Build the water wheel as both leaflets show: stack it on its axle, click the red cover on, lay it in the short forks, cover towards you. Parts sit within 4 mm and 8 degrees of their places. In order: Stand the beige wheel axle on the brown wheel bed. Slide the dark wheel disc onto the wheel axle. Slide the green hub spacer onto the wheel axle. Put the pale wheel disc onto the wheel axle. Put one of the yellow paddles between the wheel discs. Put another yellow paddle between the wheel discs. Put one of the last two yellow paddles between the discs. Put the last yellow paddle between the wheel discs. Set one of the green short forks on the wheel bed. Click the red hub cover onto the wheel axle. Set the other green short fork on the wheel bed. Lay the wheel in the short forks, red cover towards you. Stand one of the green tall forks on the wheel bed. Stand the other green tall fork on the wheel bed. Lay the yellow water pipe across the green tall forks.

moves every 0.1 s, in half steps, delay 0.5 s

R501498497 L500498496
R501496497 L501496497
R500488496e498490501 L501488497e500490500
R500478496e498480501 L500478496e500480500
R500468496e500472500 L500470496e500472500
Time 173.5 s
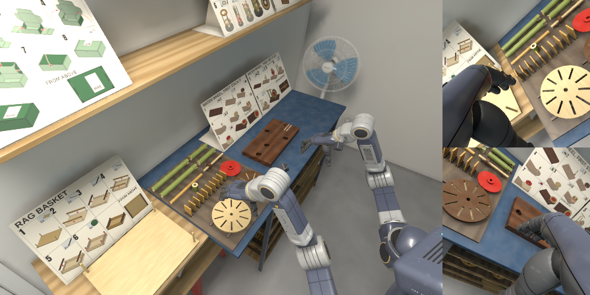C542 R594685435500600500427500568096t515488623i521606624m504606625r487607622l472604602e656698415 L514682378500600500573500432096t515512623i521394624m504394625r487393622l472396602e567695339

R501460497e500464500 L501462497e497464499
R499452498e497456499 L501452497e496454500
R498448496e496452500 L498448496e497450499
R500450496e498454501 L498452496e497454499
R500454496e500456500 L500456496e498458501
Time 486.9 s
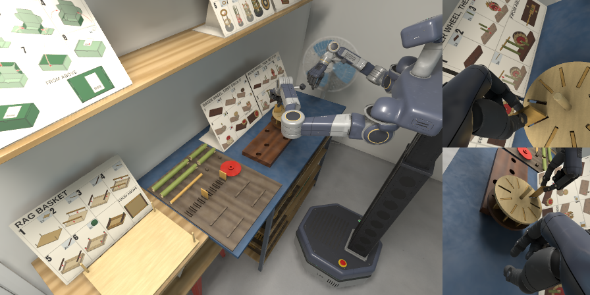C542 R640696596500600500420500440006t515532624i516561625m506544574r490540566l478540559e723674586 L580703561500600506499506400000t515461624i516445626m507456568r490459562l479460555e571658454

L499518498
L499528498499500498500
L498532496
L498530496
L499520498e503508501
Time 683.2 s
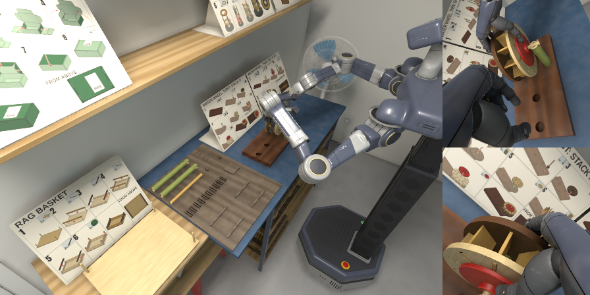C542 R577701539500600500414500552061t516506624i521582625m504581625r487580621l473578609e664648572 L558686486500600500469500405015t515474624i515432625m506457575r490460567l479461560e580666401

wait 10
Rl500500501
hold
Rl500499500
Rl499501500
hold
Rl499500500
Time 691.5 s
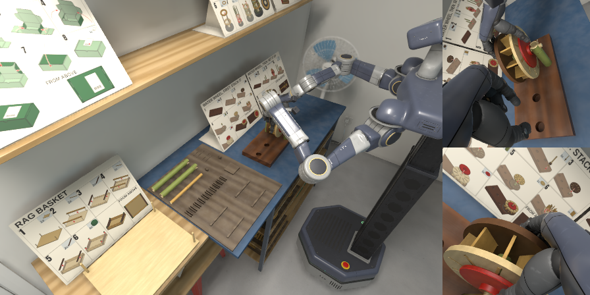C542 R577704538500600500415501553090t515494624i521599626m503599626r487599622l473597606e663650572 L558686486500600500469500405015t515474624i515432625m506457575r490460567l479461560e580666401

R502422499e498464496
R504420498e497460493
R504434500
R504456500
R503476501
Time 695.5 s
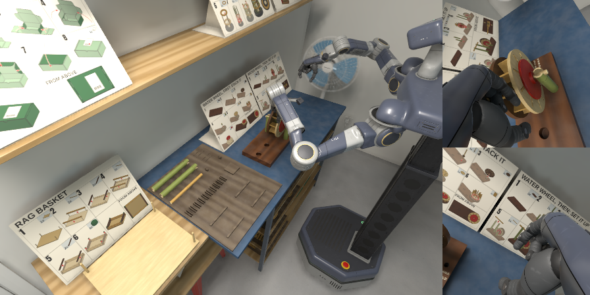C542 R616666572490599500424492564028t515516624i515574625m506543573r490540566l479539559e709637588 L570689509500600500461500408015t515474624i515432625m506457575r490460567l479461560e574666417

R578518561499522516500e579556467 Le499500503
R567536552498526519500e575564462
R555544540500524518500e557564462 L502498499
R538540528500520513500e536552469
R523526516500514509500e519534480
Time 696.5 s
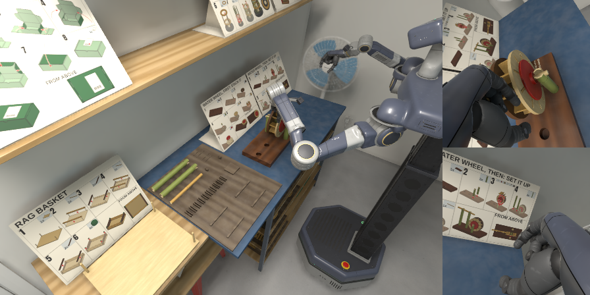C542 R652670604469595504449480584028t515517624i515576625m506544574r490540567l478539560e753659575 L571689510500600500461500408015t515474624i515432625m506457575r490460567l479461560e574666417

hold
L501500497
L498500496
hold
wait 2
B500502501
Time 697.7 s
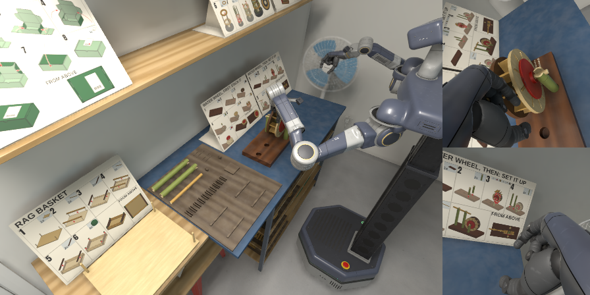C542 R653671605468595505451479585028t515517624i515576625m506544574r490540567l478539560e755661574 L570689509500600500461500408015t515474624i515432625m506457575r490460567l479461560e574666417

B507538513
B509543514
B510548516
B510552518
B511556519
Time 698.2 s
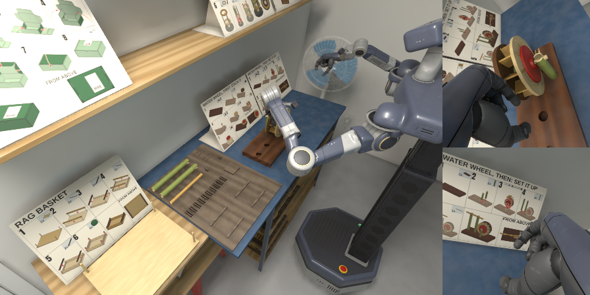C542 R642671597467594504449479584028t515517624i515576625m506544574r490540567l478539560e745661569 L561689500500600499463500407015t515474624i515432625m506457575r490460567l479461560e568666409

B512560520
B513563521
B513566522
B513567523
B513568524
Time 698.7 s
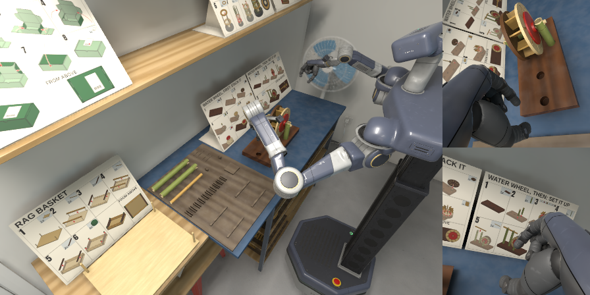C542 R613671576467595502444479580028t515517624i515576625m506544574r490540567l478539560e720661555 L539689474500600500469500405015t515474624i515432625m506457575r490460567l479461560e553666385

B513569524
B513570523
B514569523
B514568523
B513566522
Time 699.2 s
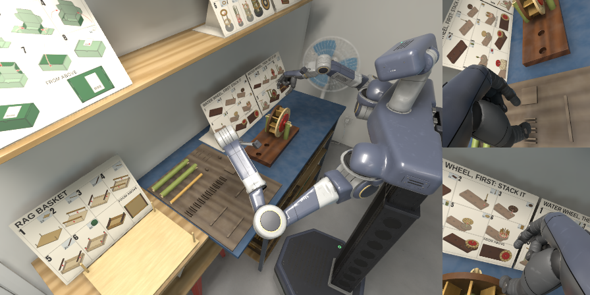C542 R576671544467595499438479575028t515517624i515576625m506544574r490540567l478539560e685661533 L510689435500600500478500403015t515474624i515432625m506457575r490460567l479461560e532666349

B512563521
B512560521
B511557519
B510553518
B510548516
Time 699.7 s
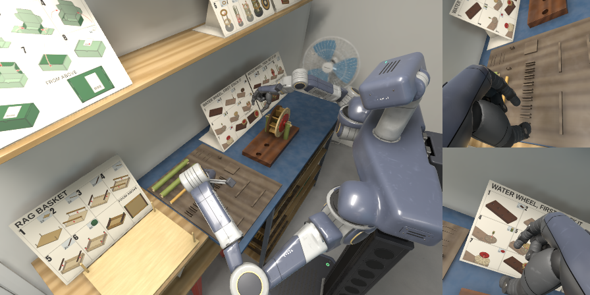C542 R539671506468595496431479569028t515517624i515576625m506544574r490540567l478539560e649661505 L484689392500600500486500401015t515474624i515432625m506457575r490460567l479461560e514666308

B509543515
B508538513
B507533511
B505527509
B504520507
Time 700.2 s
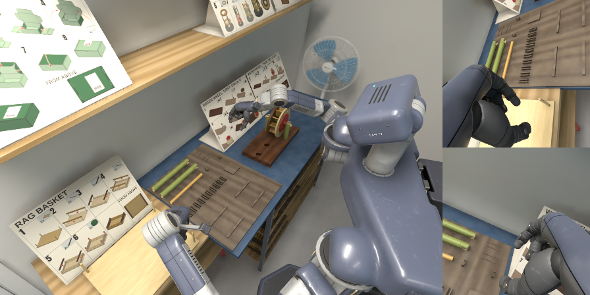C542 R512671472468595494426479564028t515517624i515576625m506544574r490540567l478539560e621661479 L465689354500600500494500400015t515474624i515432625m506457575r490460567l479461560e501666272

B503514505
B502508503
hold
hold
hold
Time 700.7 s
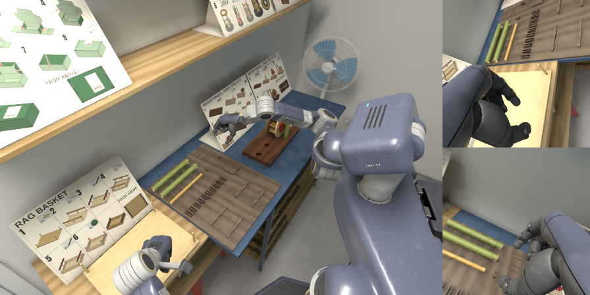C542 R497671451469595493423479561028t515517624i515576625m506544574r490540567l478539560e604661462 L456690332500600500498500400015t515474624i515432625m506457575r490460567l479461560e495666250

hold
hold
hold
hold
hold
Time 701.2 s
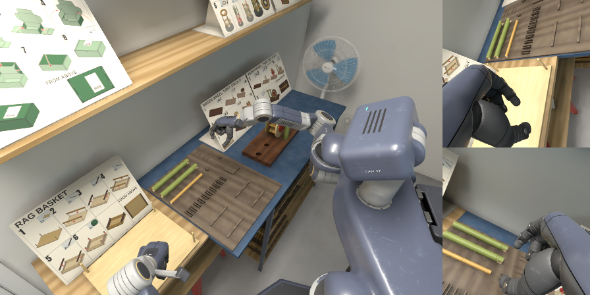C542 R495671449468595492423479560028t515517624i515576625m506544574r490540567l478539560e601661459 L455689329500600500499500400015t515474624i515432625m506457575r490460567l479461560e493666245

hold
R496508502
R488518508
R476534516
R466550523
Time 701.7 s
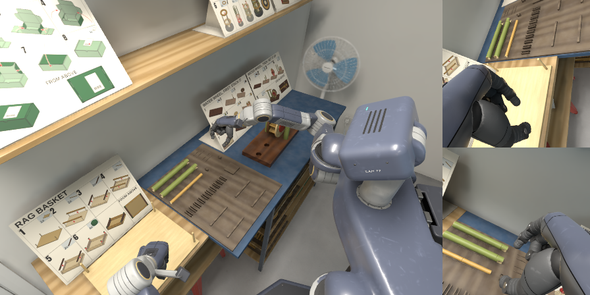C542 R495671449468595492423479560028t515517624i515576625m506544574r490540567l478539560e601661459 L454689329500600500499500400015t515474624i515432625m506457575r490460567l479461560e493666245

R456562530e475530499
R452568534e472530498
R452570534e469534495
R452570534e466534494
R452572534e463530493
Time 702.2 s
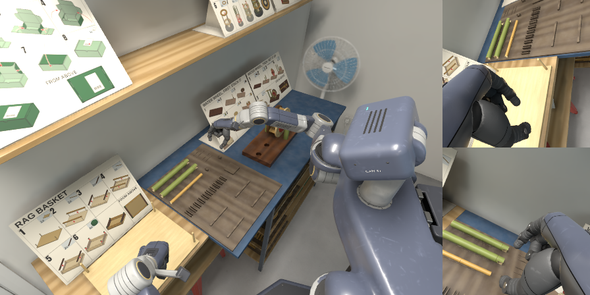C542 R491677452469595492423479560028t515517624i515576625m506544574r490540567l478539560e599664458 L455689329500600500499500400015t515474624i515432625m506457575r490460567l479461560e493666245

R452572534e461528492
R452570534e459526493
R452570534e456524492
R454574533e455522490
R459576531e456522488
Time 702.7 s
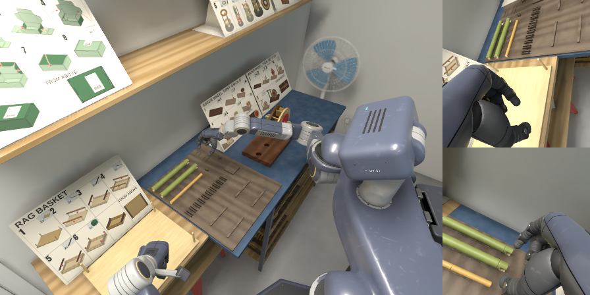C542 R477697461469595492422480560028t515517624i515576625m506544574r490540567l478539560e591673457 L454689329500600500499500400015t515474624i515432625m506457575r490460567l479461560e493666245

R467572524e462524485
R475564518501502502500e467520487
R486546513
R493526508
R496510502
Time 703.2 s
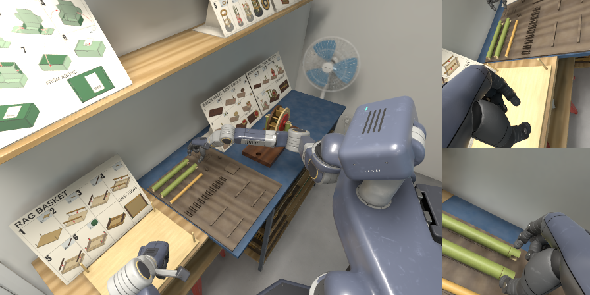C542 R463718471469595492422480560028t515517624i515576625m506544574r490540567l478539560e580679455 L454689329500600500499500400015t515474624i515432625m506457575r490460567l479461560e493666245

R500500500
hold
hold
hold
hold
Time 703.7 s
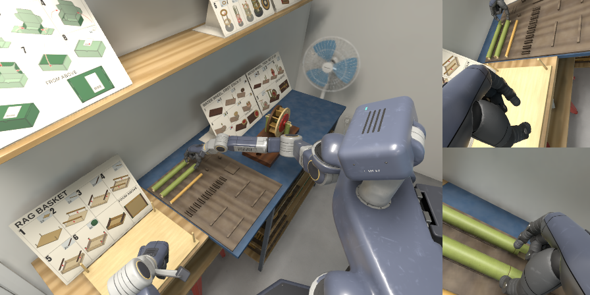C542 R458732475469595492423480560028t515517624i515576625m506544574r490540567l478539560e573684452 L454689329500600500499500400015t515474624i515432625m506457575r490460567l479461560e493666245

R501496497
R500496496
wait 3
R502508499
R504520500
R504530500
R504534498
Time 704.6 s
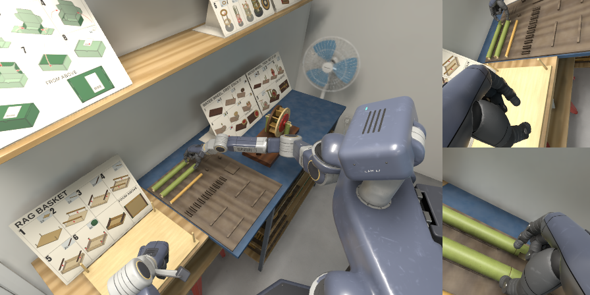C542 R457731475468594492423479560028t515517624i515576625m506544574r490540567l478539560e572684452 L454689329500600500499500400015t515474624i515432625m506457575r490460567l479461560e493666245

R502530499
R502522499
hold
R503502496
hold
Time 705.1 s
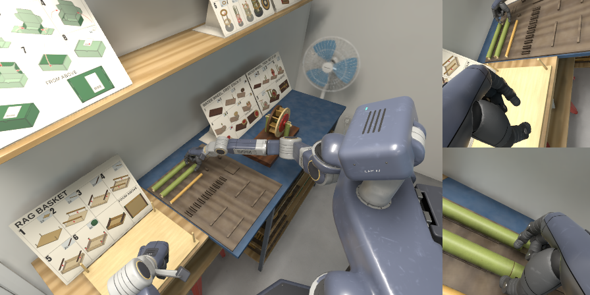C542 R458737475468595492423479560028t515517624i515576625m506544574r490540567l478539560e572686451 L454689329500600500499500400015t515474624i515432625m506457575r490460567l479461560e493666245

Rt500505500i500496500
hold
Ri500496500
Rt500504500i500496500
Ri500496500
Rt500503500i500496500
